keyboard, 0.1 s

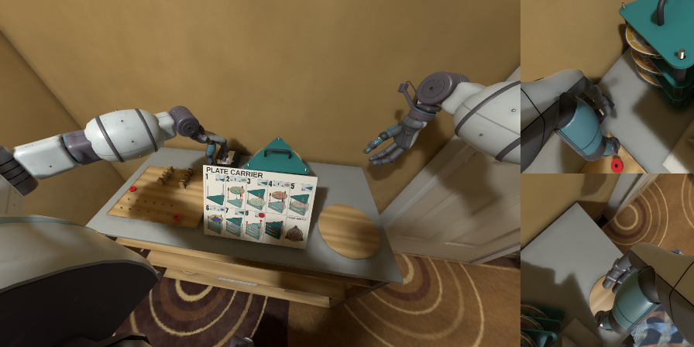R 422 418 508, -71 70 -8, 70 71 4, 44, tips 22 26 153, 30 90 154, 6 90 154. L -198 542 613, -5 99 -12, -53 -13 -84, 44, tips 22 -26 153, 29 -91 154, 6 -91 154. Base. Head 22 46. Camera 708, 0 72 70, 100 0 0

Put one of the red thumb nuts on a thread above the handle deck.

R> x1 L> a17 f17 i2 e2 l1
